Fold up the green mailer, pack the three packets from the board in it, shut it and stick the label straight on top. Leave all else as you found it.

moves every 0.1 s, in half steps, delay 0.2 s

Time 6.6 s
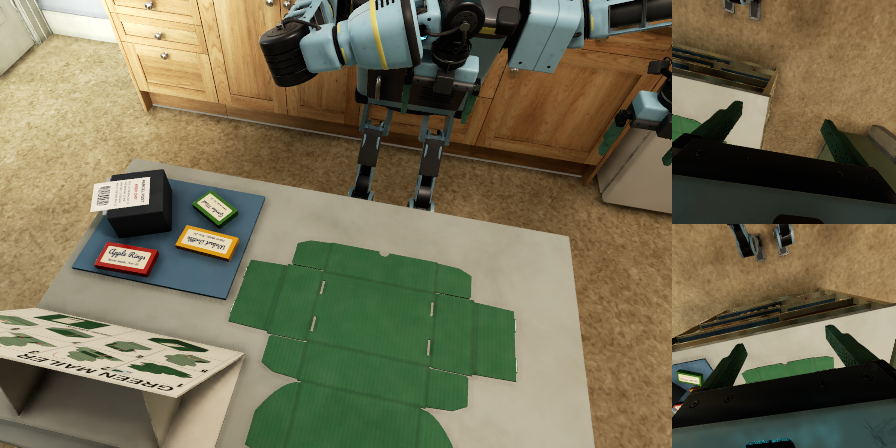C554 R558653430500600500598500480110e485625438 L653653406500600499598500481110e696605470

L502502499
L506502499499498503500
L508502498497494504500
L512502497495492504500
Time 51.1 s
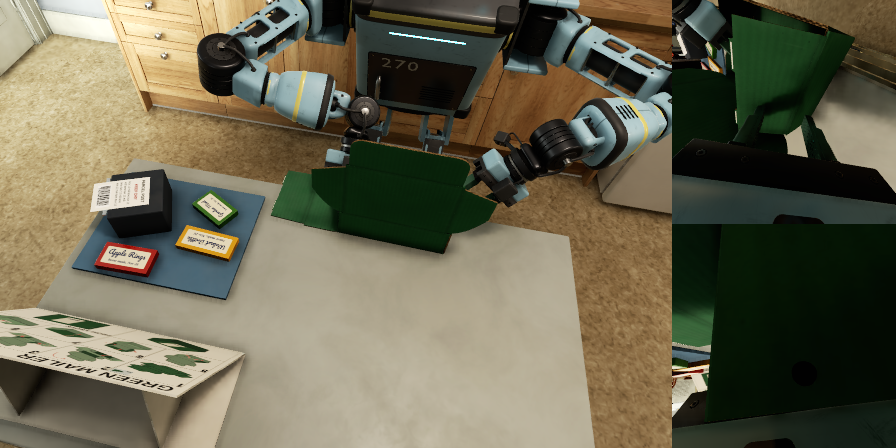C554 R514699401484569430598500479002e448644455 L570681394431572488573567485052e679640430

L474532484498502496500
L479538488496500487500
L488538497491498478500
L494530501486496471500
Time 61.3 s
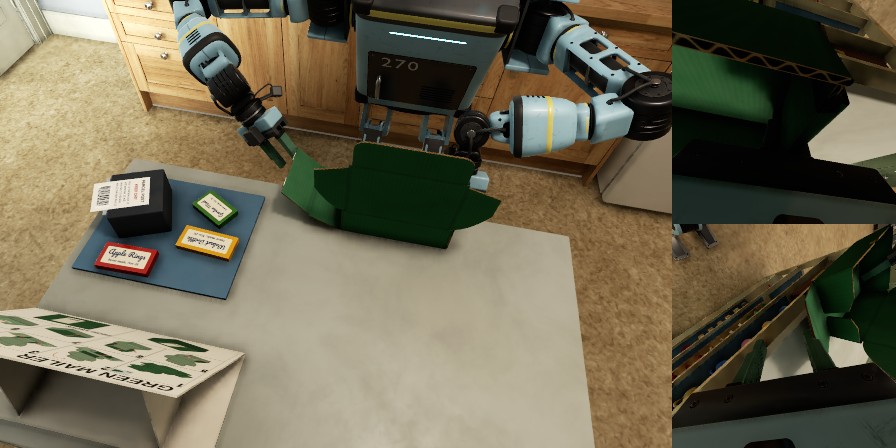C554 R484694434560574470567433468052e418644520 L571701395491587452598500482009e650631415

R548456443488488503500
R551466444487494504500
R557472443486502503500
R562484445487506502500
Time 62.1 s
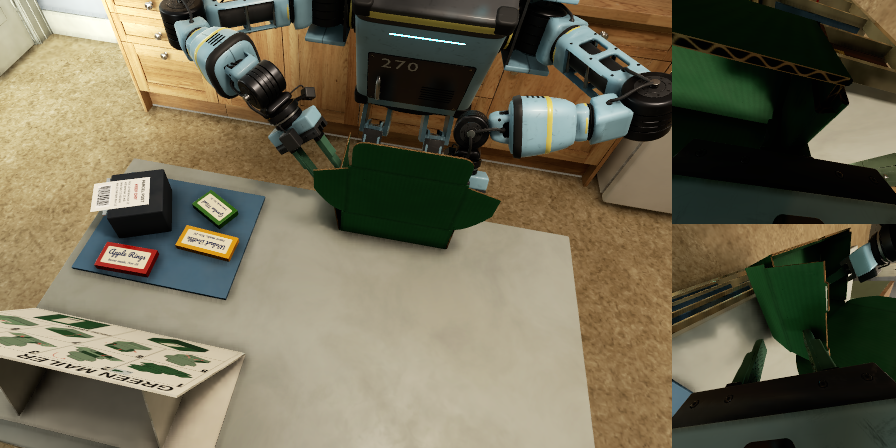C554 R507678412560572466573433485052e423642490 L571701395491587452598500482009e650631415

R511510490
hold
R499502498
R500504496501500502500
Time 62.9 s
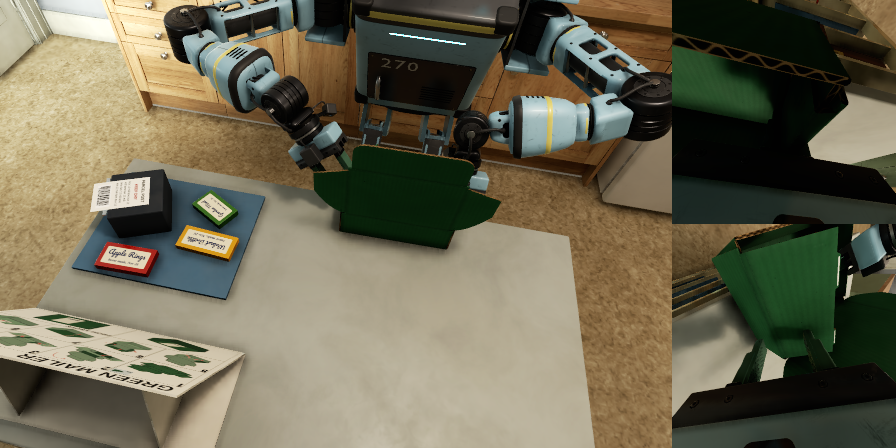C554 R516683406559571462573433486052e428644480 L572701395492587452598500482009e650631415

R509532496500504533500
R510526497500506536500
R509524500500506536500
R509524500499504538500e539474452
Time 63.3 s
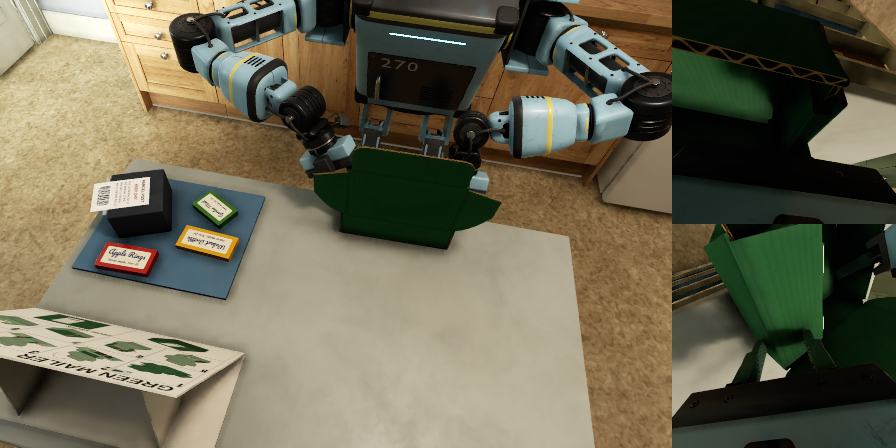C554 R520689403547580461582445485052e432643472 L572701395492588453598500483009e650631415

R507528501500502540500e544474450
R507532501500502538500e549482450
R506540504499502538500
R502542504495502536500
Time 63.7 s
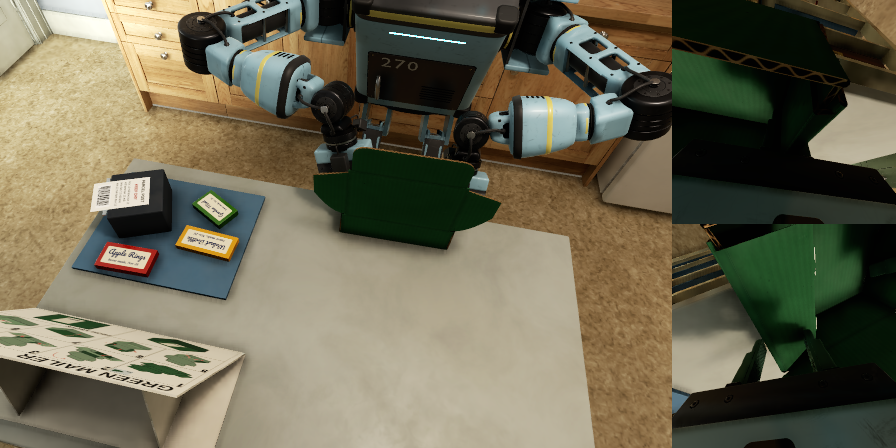C554 R520691403521588457594469483053e440637462 L572701395492588453598500483009e649631415

R488538503494500529500
R475534503493500523500
R475532499494500514500
R487528495495500504500
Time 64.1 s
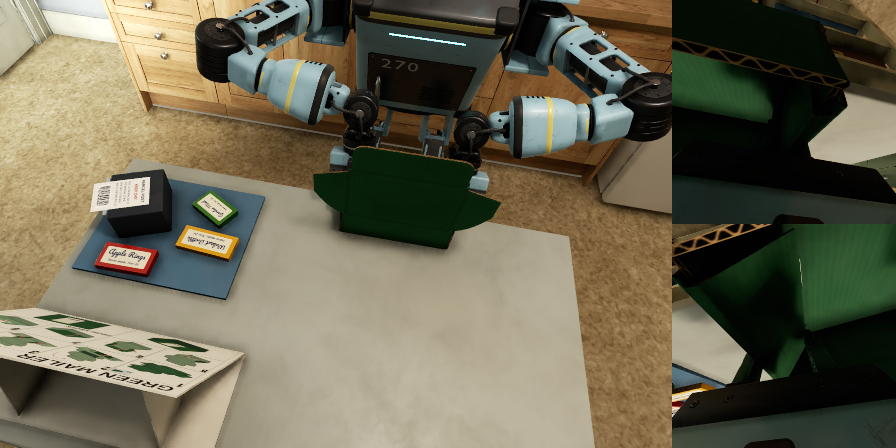C554 R520698404497589454598494482052e449635454 L572701395491587452598500482009e650631415

R493518495
hold
R496512495
hold
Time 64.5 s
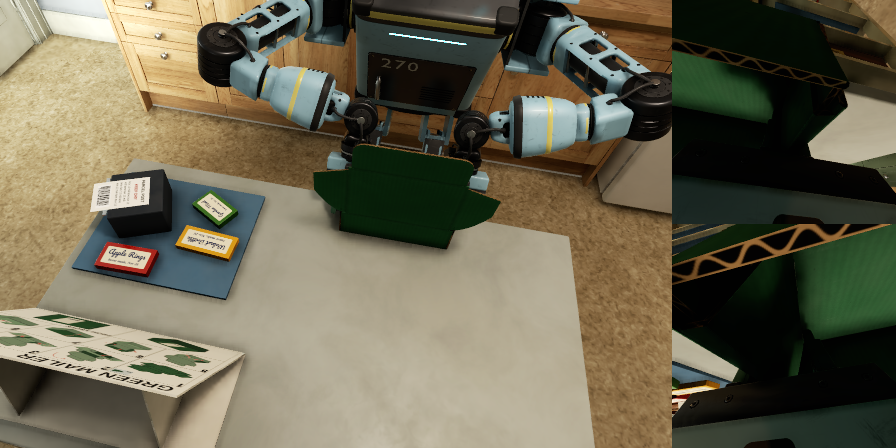C554 R517702404492587451598499482052e449637454 L572701395491587452598500481009e650631415

hold
R494508496512502507500
R492504497525502515500
R492500497528502516500e532478478
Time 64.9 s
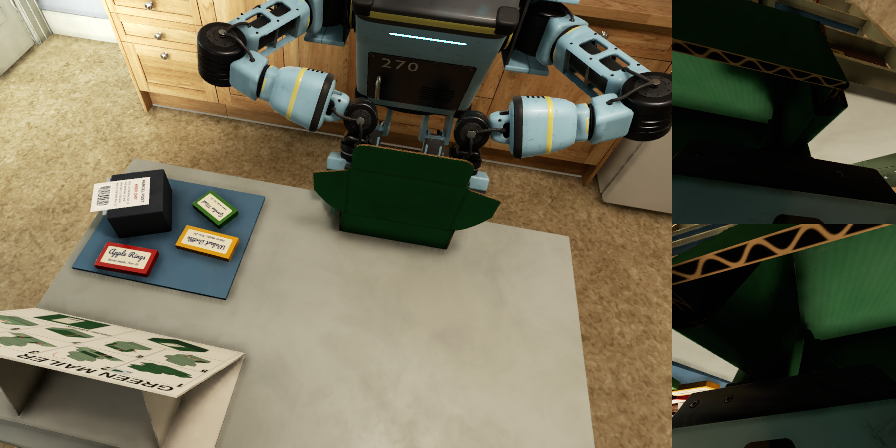C554 R517702404492587451598499482052e449637454 L572701395491587452598500482009e650631415

R490494503523502511500 L497508499496500502500
R482494504514502506500
R476498505
R473502504
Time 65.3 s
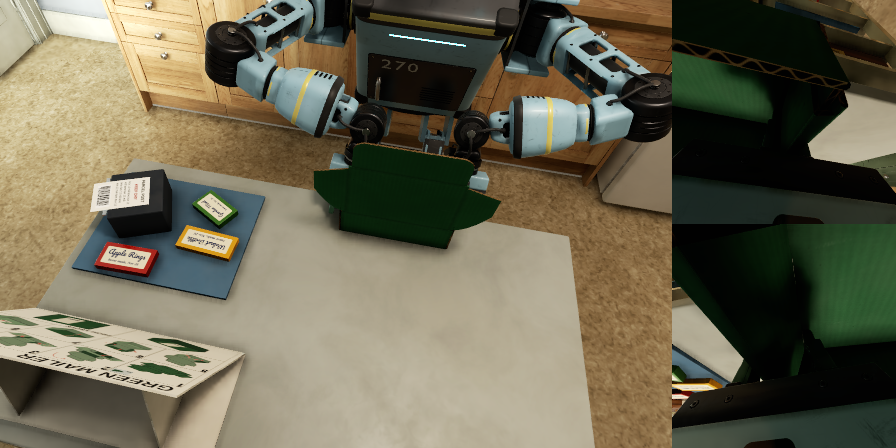C554 R515703404483593468598512482052e454634450 L571701395491587452598500481009e650632415

R472502502
R475500503
R478498504499500503500
R485498501495500503500
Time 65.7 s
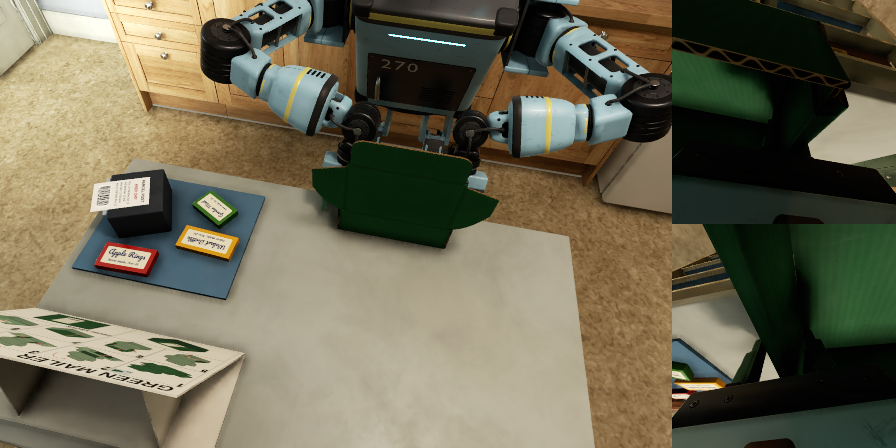C554 R511702405482594470598513482053e451634452 L571701395490587451598501481009e649632415

R493500499489500505500
R493502499479498508500
R493504499473496509500e494498505
R493514499480498505500
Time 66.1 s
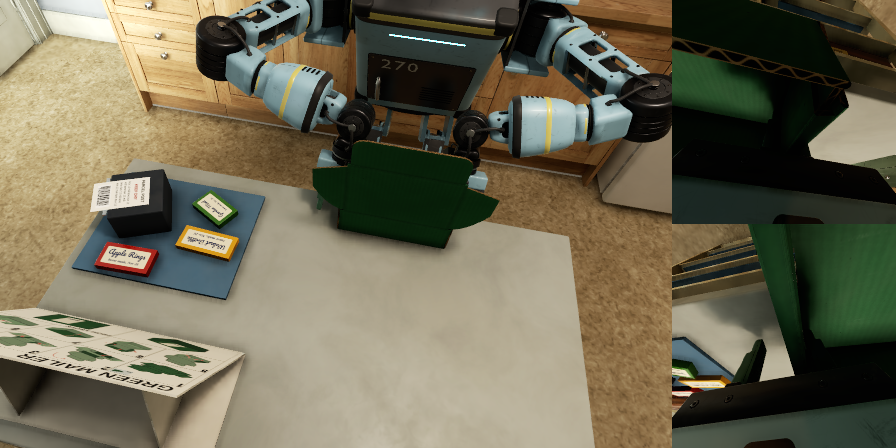C554 R509702405482592466598513482053e449634454 L570701395490587451598501481009e649632415

R492526497489500505500
R491536500
R492538502
R496530502
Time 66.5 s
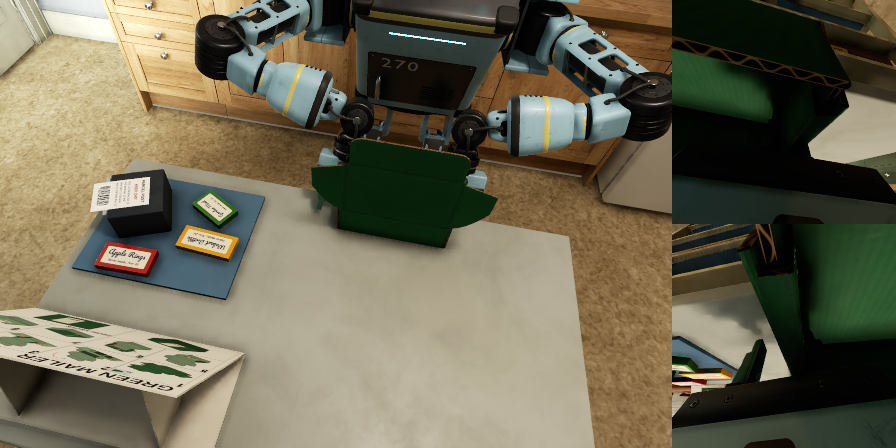C554 R509702405481587454598512482052e448634455 L570701396490586450598500481009e649631415

R504518500495500504500
R518506496493500499500
R531498491491500491500
R535506490492500488500
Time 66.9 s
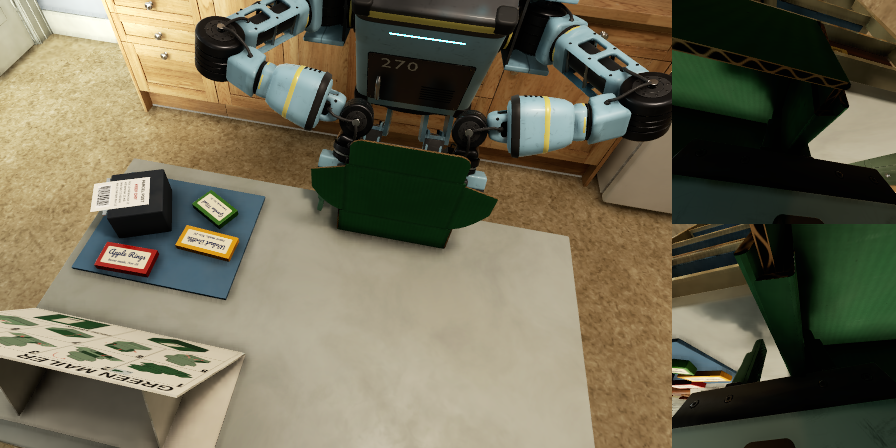C554 R509703405482587455598511482052e448635455 L570701396490586451598500481009e649632415

R527512491492500488500e501510497
R515512495494500492500
hold
hold
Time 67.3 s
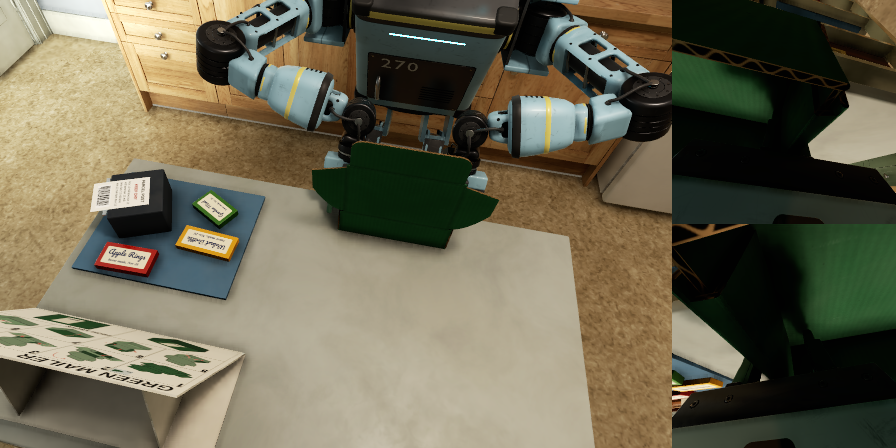C554 R515702403490587452598501482052e449636454 L571701395491587451598500481009e649632415

R504508498496502502460
R504506498498502501460
R504506498499502503460
L503508496
R503498492 L500500491
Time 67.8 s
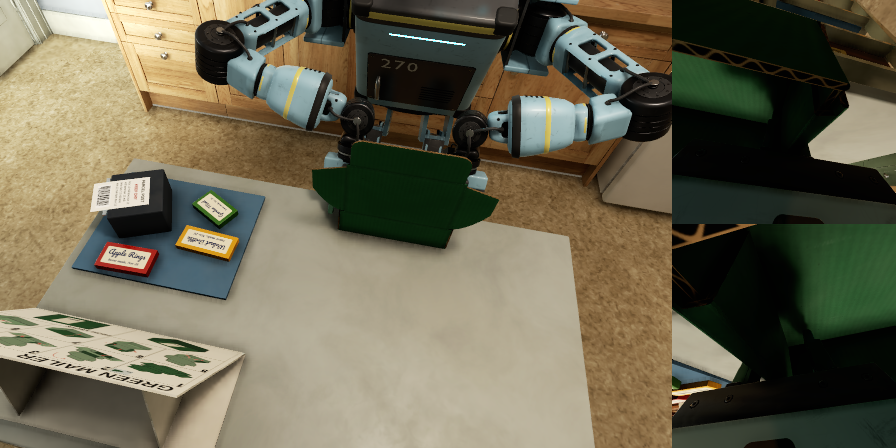C554 R515702403492587451598499482052e448637454 L571701395491587451598500481009e649632415

R498490483498500501500 L498492483
R492488466498500501460 L491486464e496490500
R487488451 L485486450e486488498
R485492436 L479492434e485496496
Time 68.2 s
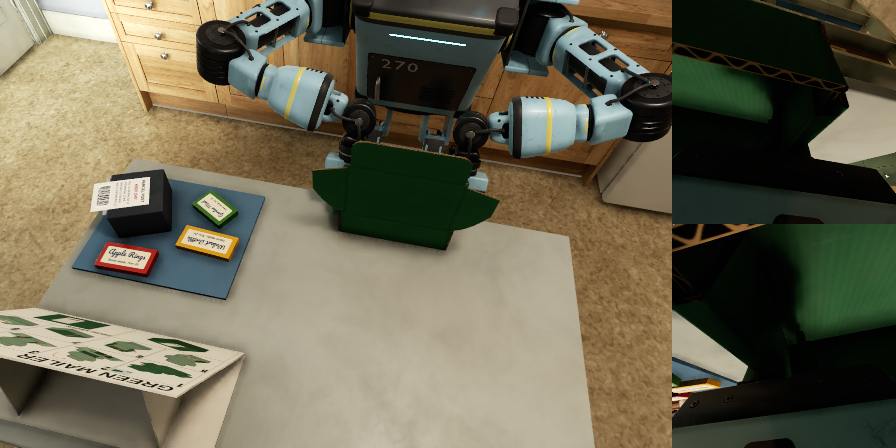C554 R515701402491587451598500482026e449636454 L571700394491587451598500481009e649632415

R484498426 L475498425e477502493
R484500421 L475500421
R484502426 L476500427
R492500455499500498500 L483498455
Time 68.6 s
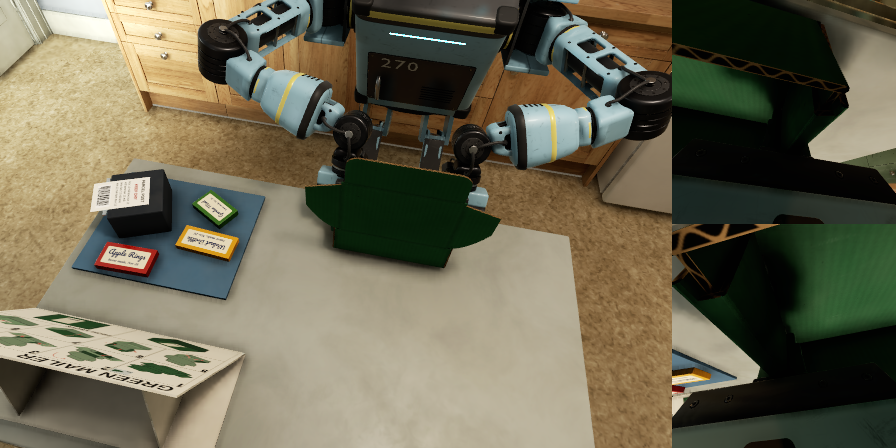C554 R512700390490587451598501481009e450635453 L568699382491587451598500481009e646630414

R499498485 L491498486
hold
hold
hold
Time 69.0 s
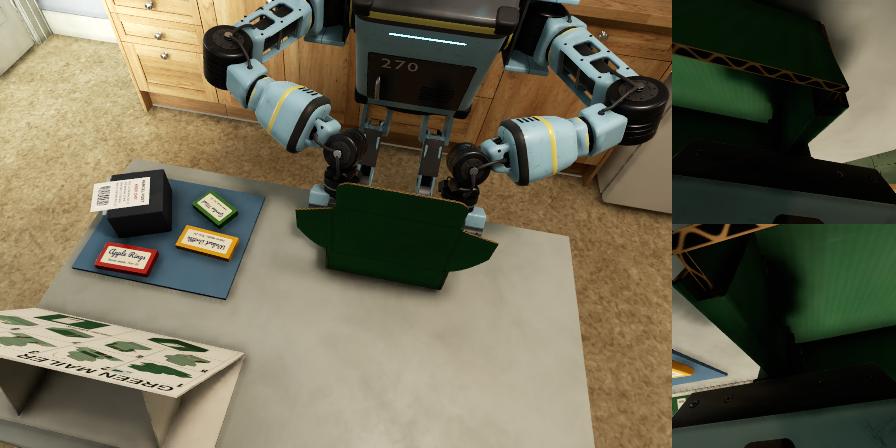C554 R508700378490587451598500481009e453637451 L564699369491587451598500481009e642632413

B500498502
B500495504
B500491507
B500487510
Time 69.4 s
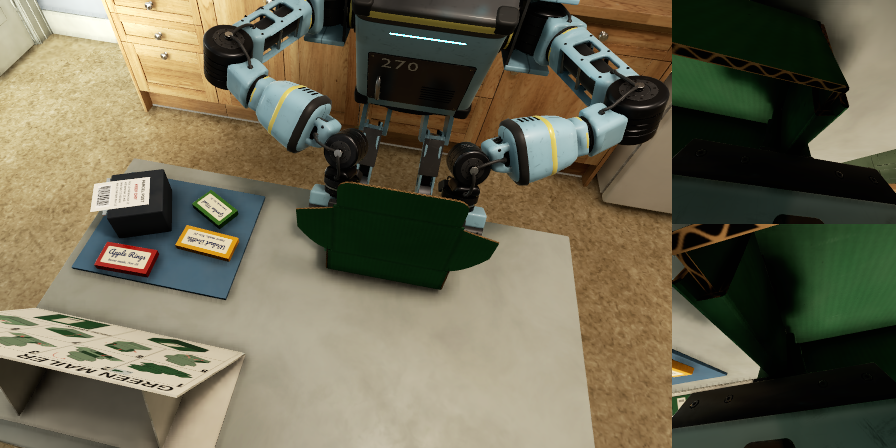C554 R508700377490587451598501482009e453637451 L565699370491587451598500481009e642632413

B500484513
B500481515
B500477517
B500474520
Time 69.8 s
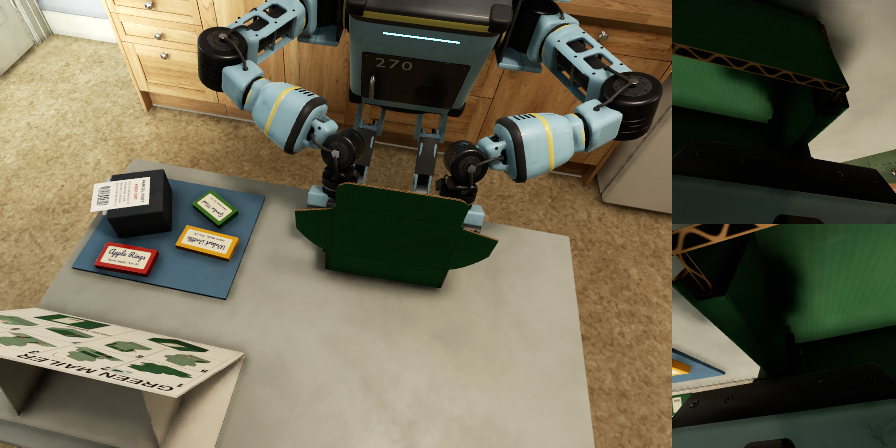C554 R508700377491587451599501484009e450637449 L564699370492587450599500484009e640632417

B500472522
B500469523
B500467525
B501466527
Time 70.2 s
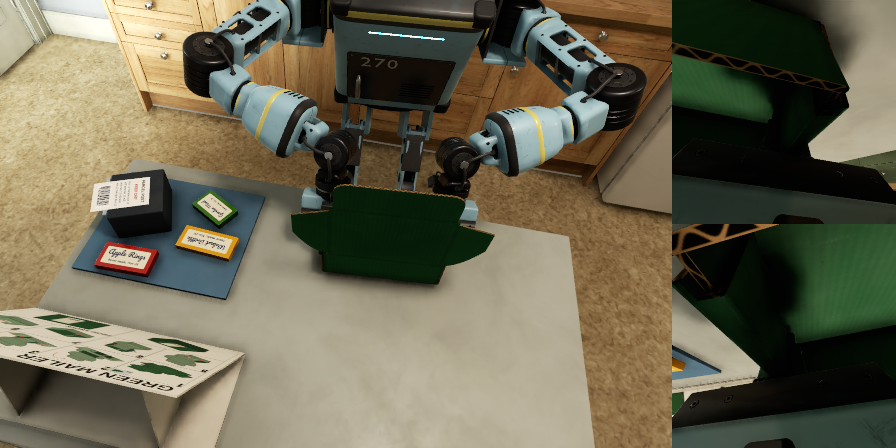C554 R505700376495587450600500490009e443637444 L562699373495587450600500490009e635632423

B501465528
B501463528
B500462529
B500462530
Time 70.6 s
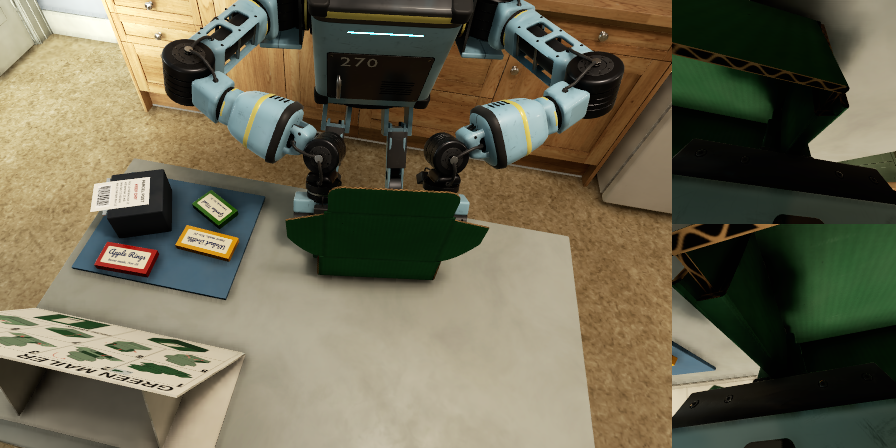C554 R502700374499586450600500499009e435637436 L559699375499587450600500498009e628632432

B500462530
B501463529
B501464528
B501464527
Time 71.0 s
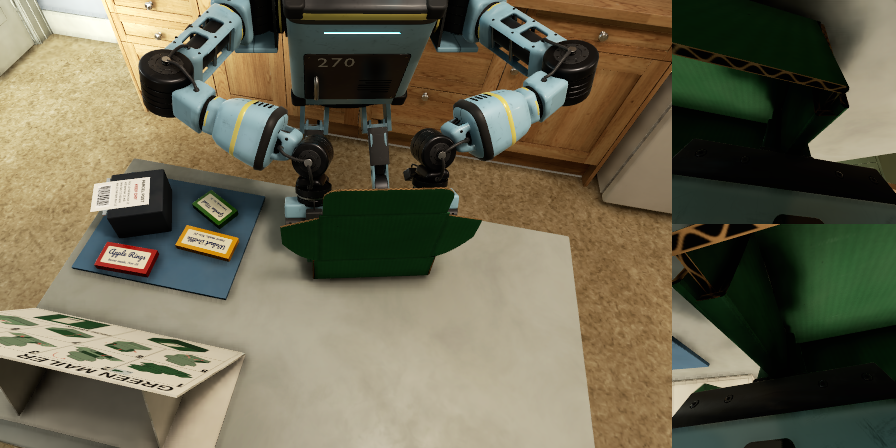C554 R500700372503586450600500507009e427637428 L556699378503586450600500506009e619632441

B500466526
B500468525
B500470523
B500473521
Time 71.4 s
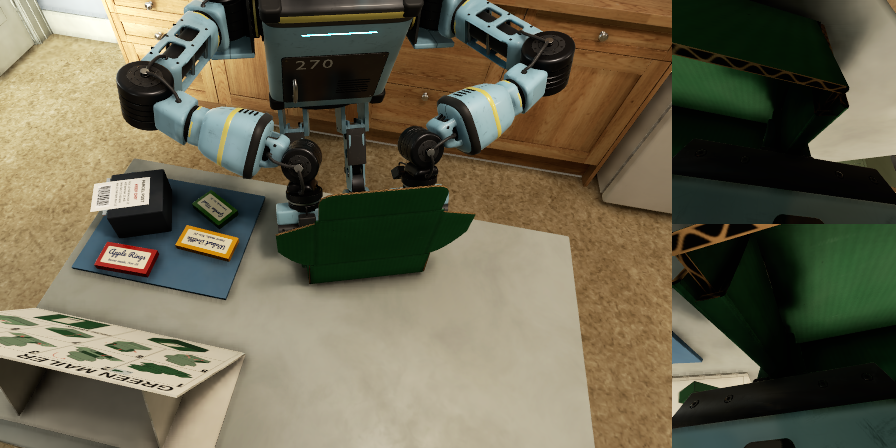C554 R497700369508587450599500516009e420637419 L552699380508587451599500516009e610632448

B500476519
B500478517
B500481514
B500485512
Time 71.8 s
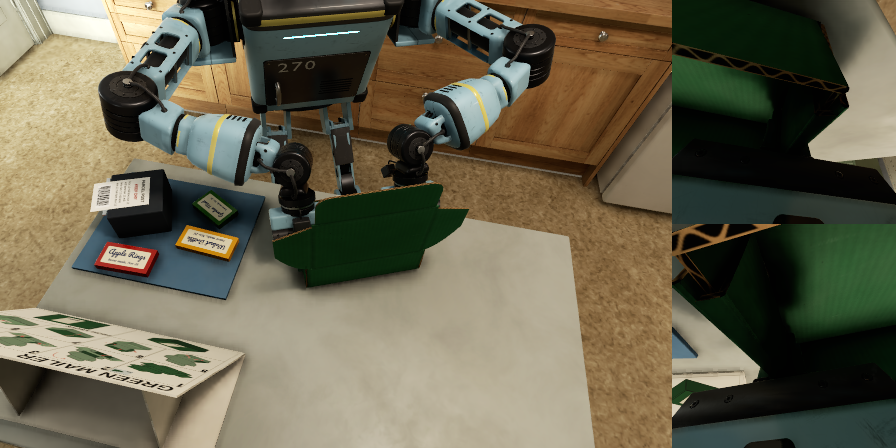C554 R495700367511587451597500523009e415637411 L550699382512587451597500523009e603632453

B500489509
B500493506
B500496503
hold
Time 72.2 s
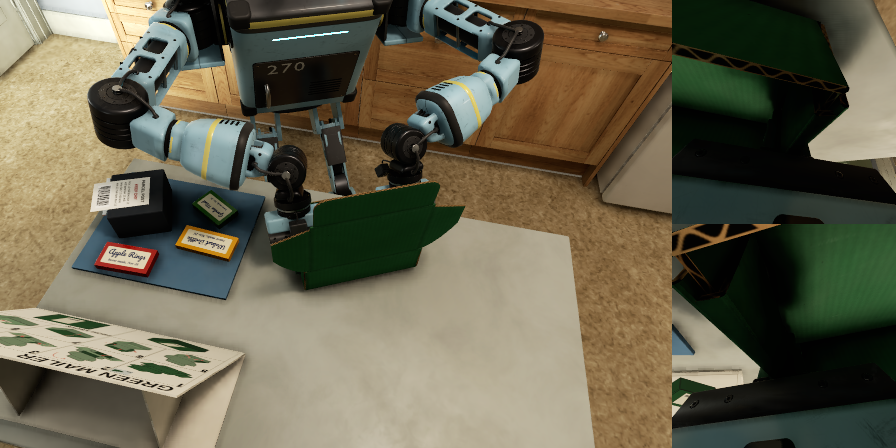C554 R494700365513587452596500526009e412637407 L548699383513587452596500526009e599632456

hold
hold
R504504503 L496504500
R504512503 L496510500
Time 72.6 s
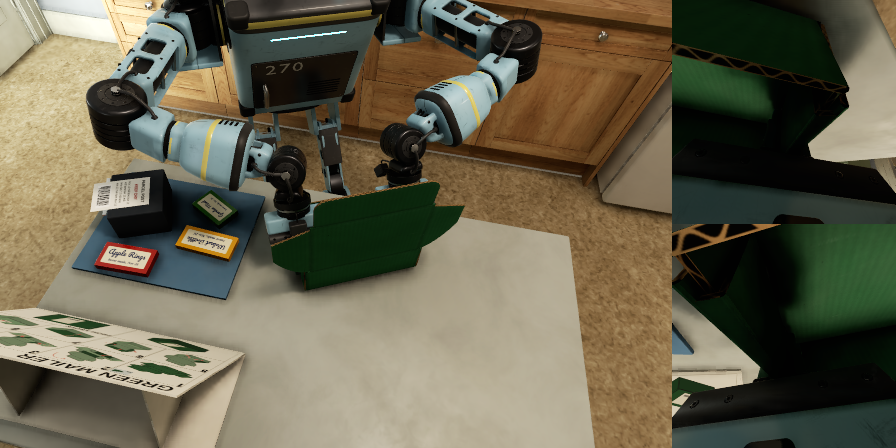C554 R494700365513587452596500527009e412637406 L548699383514587452596500527009e598632456

R504514503 L496514500
R504514503 L496512500
L496512500
hold
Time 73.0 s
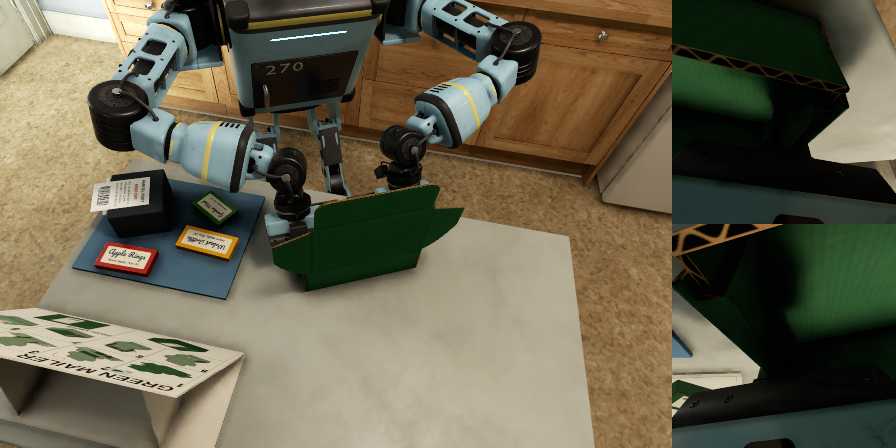C554 R494701365513587452596500527009e412638406 L548700383513587452596500527009e598633456

hold
R502510504495498498540 L496510500496500500540
R502510504495498498540 L496510500496500500540
R500506500496500497540 L497508499495500498537
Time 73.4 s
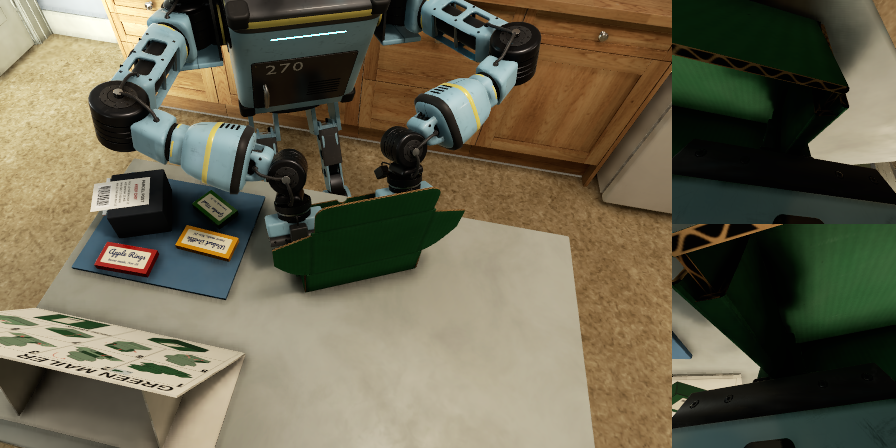C554 R494702365513588453596500527009e412638406 L548701383513588454596500527009e598633456

R500506500497500499540
R500506500497500499532
hold
hold
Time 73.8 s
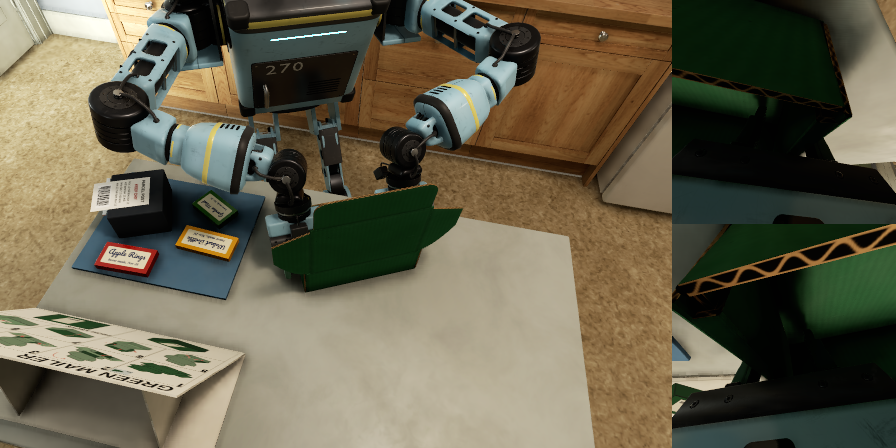C554 R494702366514587453596500527060e412638406 L548701383513587453596500527050e598633456

hold
R498504501 L499506503
R498498505 L498500505
R494484512 L497488512
R487456524 L497462526
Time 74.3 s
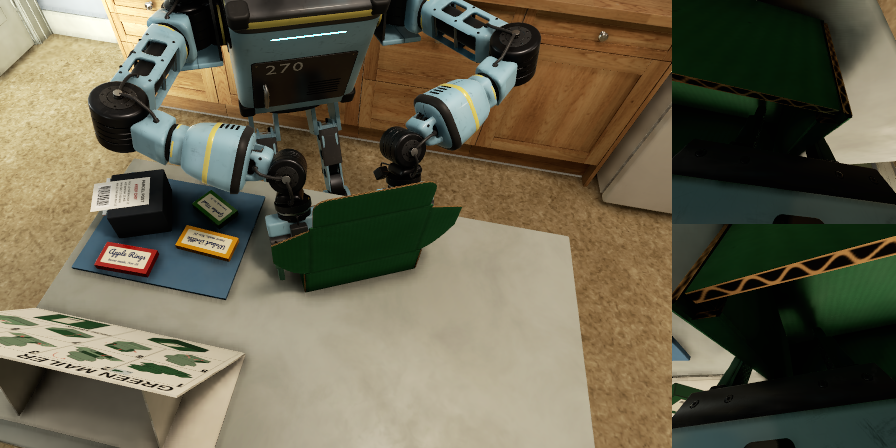C554 R494702366514587453596500527078e412638406 L548701383513587452596500526050e598633456

R476430538e467458509 L500432538498500501500e521460525
R461420552503498501500e454450516 L509414547502500508500e535452541
R445426560509496505500e437456522 L522408549506502517500e549458556
R425446570519494506500e427466529 L542414540514504533500
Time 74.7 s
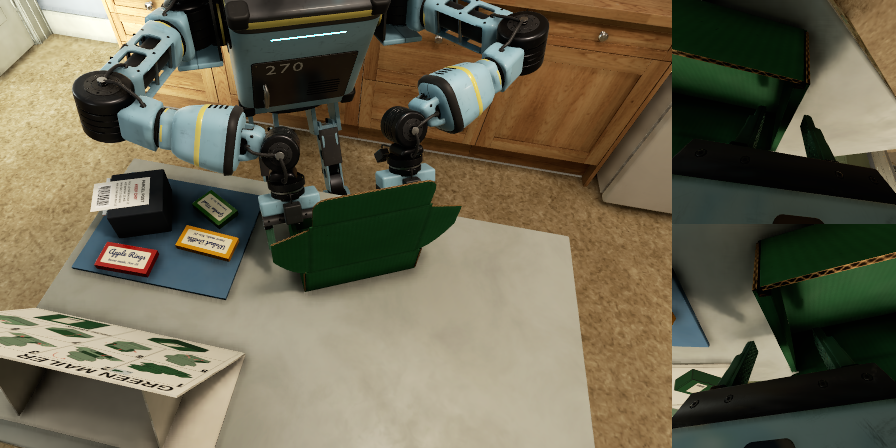C554 R490691372514587452596500528078e407633407 L548690389512587452596501526050e601629459

R412464576524492508500 L558418528519506549500
R407472578527490509500 L567422523521508557500
R405474579529490510500 L563428520520508555500
R403472580529490510500 L539452512510504535500
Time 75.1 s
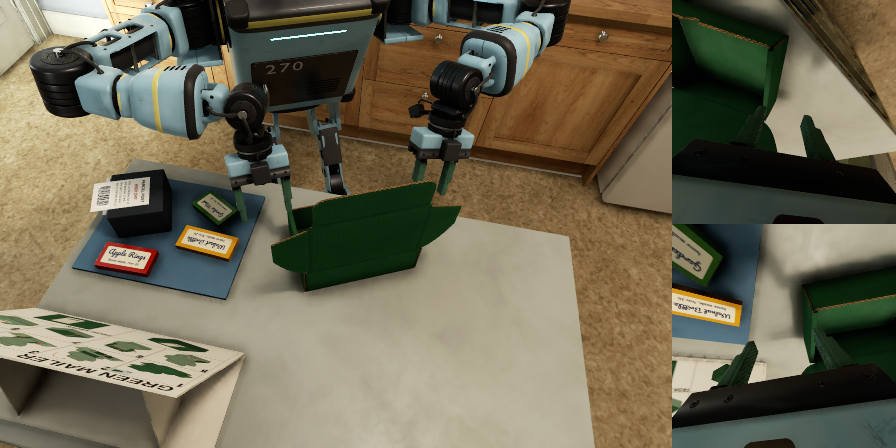C554 R473680388512593465595500532078e392626414 L558671398485591461594525524050e614623475

R408474576528486511500 L512484503503502512500
R424486550520472508500
R445496520511456504500e455506540
R461504503505444502500
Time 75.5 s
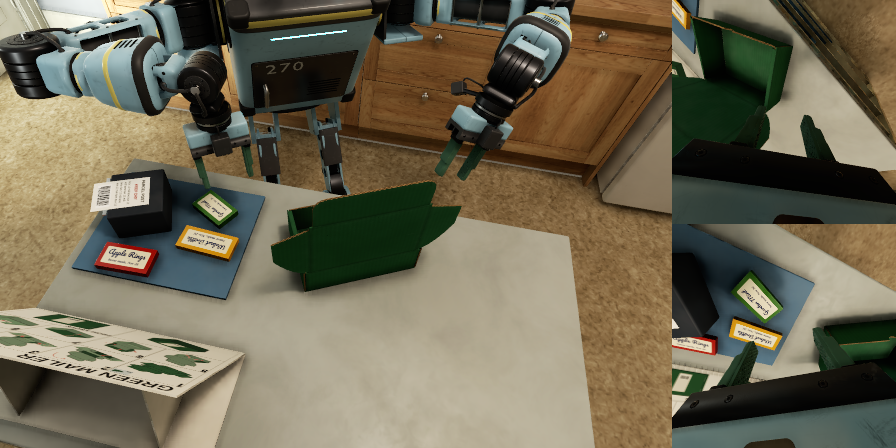C554 R455675403507598482592500540078e374625424 L565663400465588468587543524050e620627484

R470506497501444502500
R480504496501464502500
hold
hold
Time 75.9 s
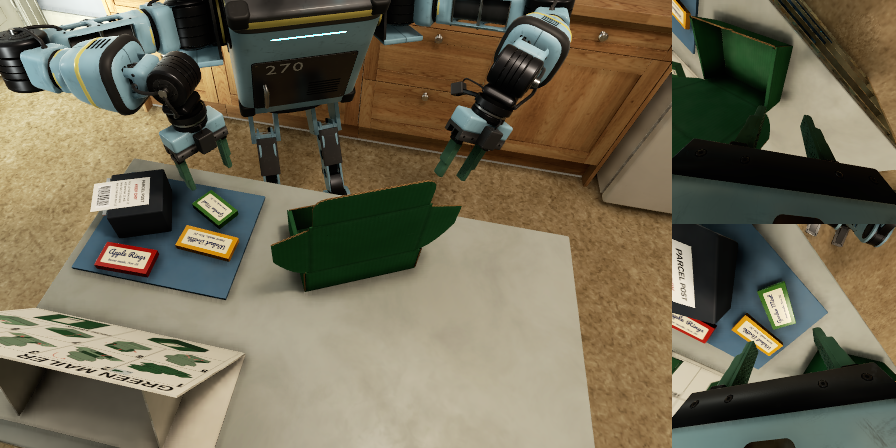C554 R445675405511599490568500573078e365628432 L564663400465588469587543524050e620627484

hold
hold
hold
R498500501 L498502501
hold
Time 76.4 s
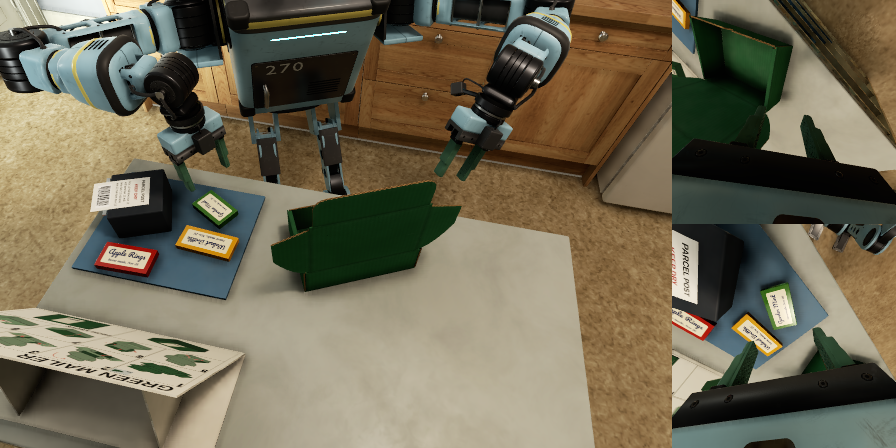C554 R444675404510599491566500575078e365629432 L564663400465588469587542524050e620627484

hold
hold
R496544500
R494588501
R493598503500498500500
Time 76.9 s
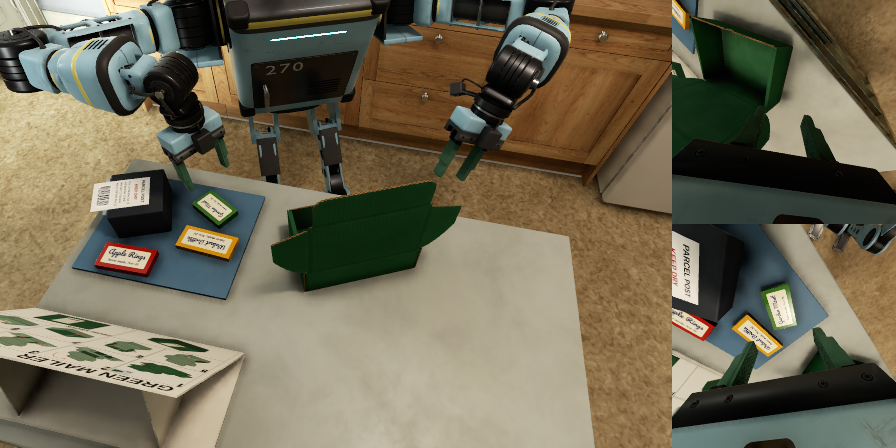C554 R444675405510599491566500575078e365629432 L564664400466588469587542524050e620627484

R495588503
R498576501e496520500
R500562500 Le502496499
R500534500
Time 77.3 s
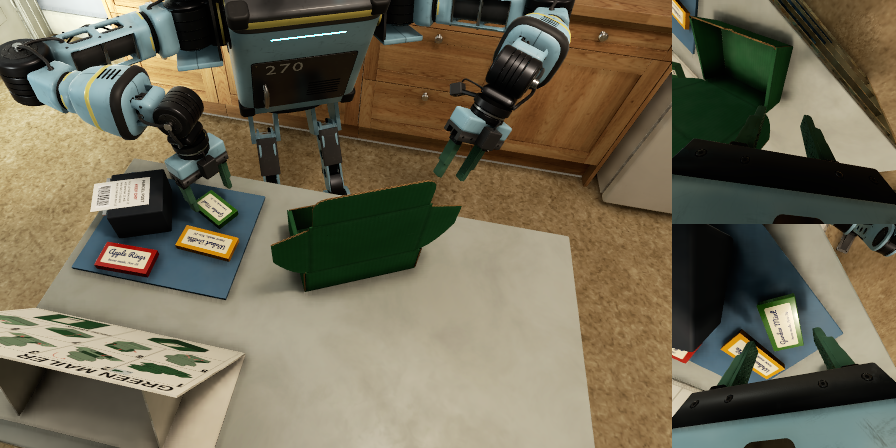C554 R443694405510599491566500575078e363636433 L564664400466588469587542524050e620627484

R500510500
hold
hold
hold
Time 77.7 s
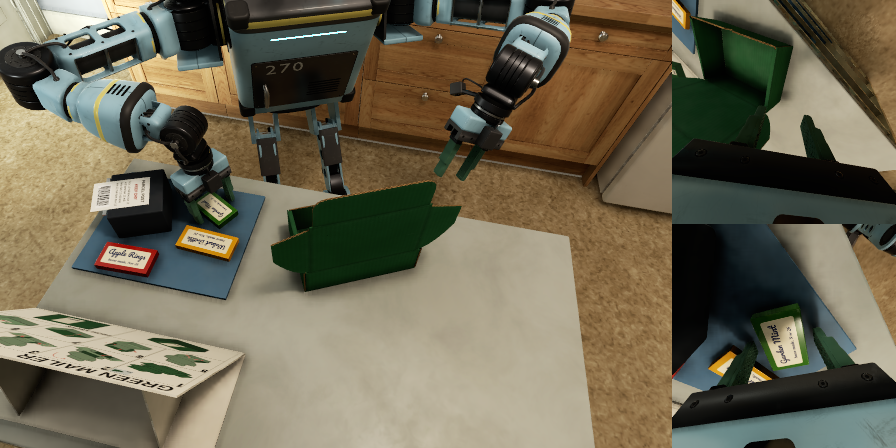C554 R443703405510599491566500575078e363637432 L564663400466588468587543524050e620626484

hold
R500500500500500500460
R500500500500500500460
R500500500500500500460
R500500500500500500460
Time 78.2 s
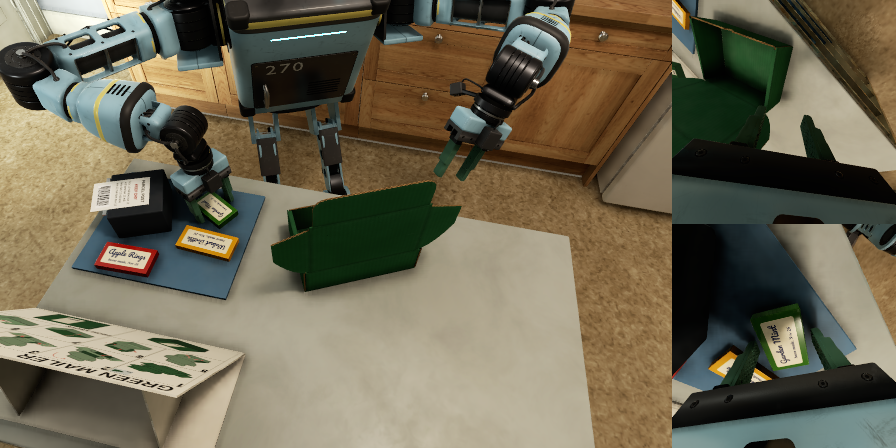C554 R443703405511599491566500575065e363637433 L564664400465588469587542524050e620626484

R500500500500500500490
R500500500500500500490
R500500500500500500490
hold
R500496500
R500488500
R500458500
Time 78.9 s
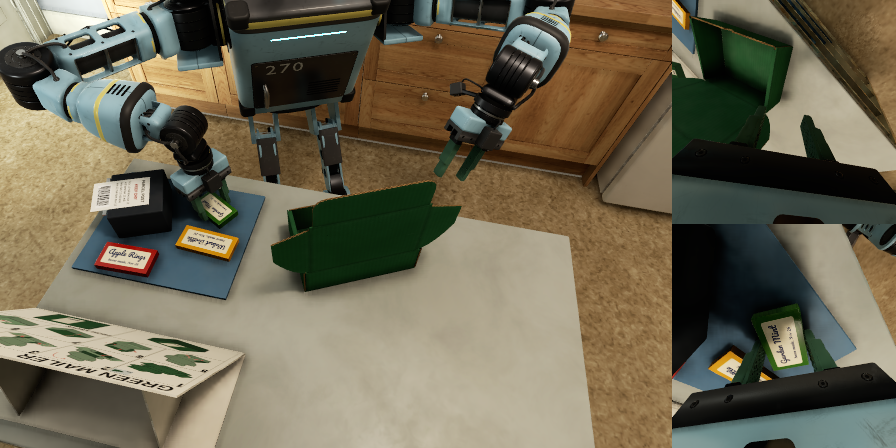C554 R443703405510599491566500575053e363637433 L564664400465588469587542524050e620626484

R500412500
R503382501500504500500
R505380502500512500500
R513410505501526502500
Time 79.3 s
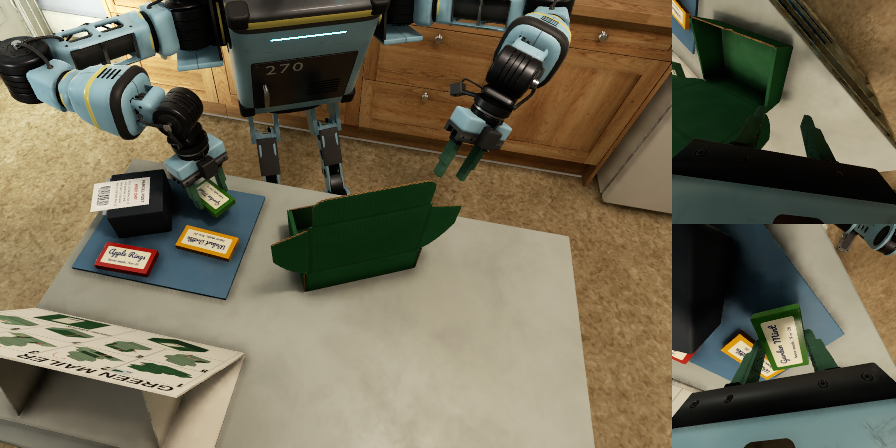C554 R443689405511599490566500575055e363635433 L564664400465588469587542524050e620626484

R525456506501546502500
R541490498500554500500
R555502480500548500490e552476457
R570504457500534500490
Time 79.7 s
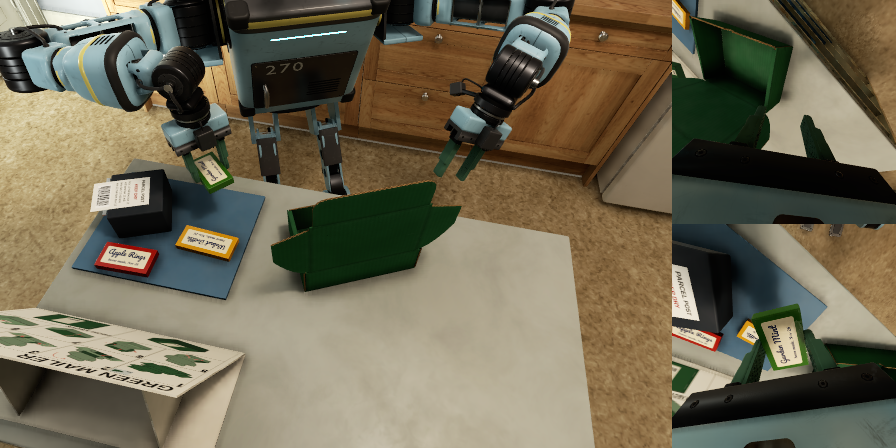C554 R447673406507599488583500555053e366627431 L564664400466588469587542524050e620626484

R585504432500522500490
R594506419500514500500
R597506415499512498500e601494451
R600506422499510498500e607492459
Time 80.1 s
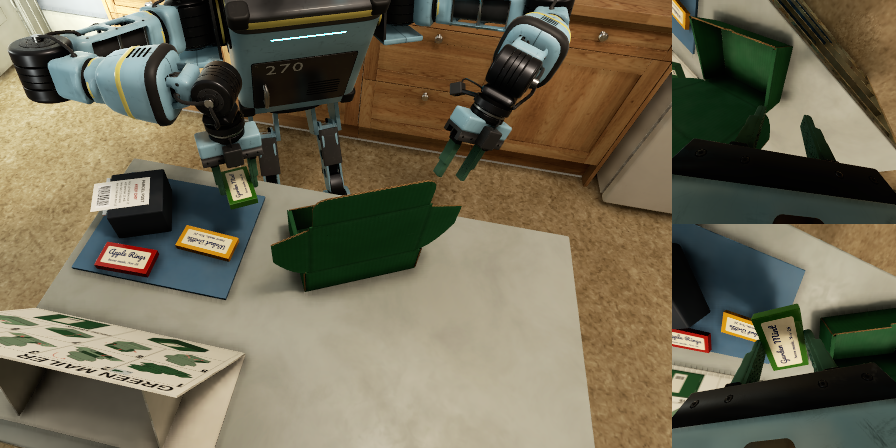C554 R464674395504599487594500534053e382623419 L564663400466588469587542524050e620627484

R602506435499508498500
R609508463497506499500
R618508496
R625508519e616500492
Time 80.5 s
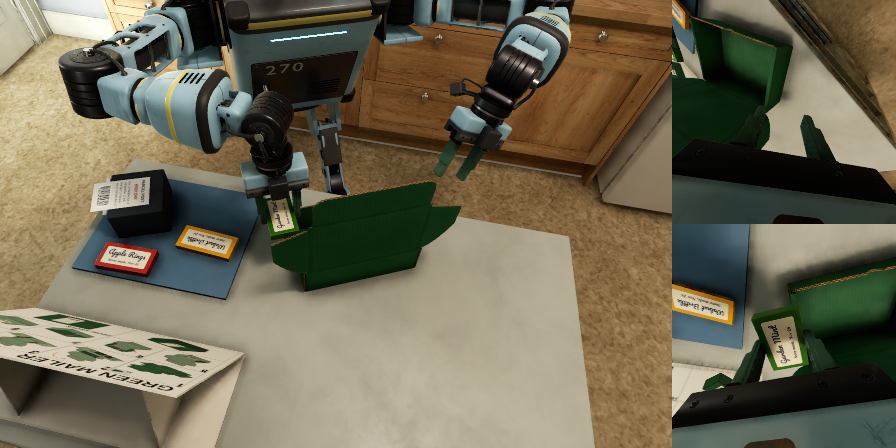C554 R486676379503599487596500526053e406622409 L564664400466588469587542524050e620627484

R626510526e621500501
R622518523e618508509
R616534519e613520517
R587564514
